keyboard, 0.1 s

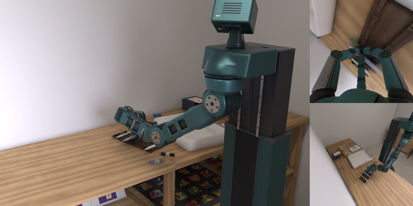R -77 700 1703, 8 83 56, -73 43 -53, 13, tips 0 -15 152, 13 8 152, -13 8 152. Base. Camera 747, 0 30 95, 100 0 0

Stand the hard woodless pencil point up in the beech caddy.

> f1 w1 x1
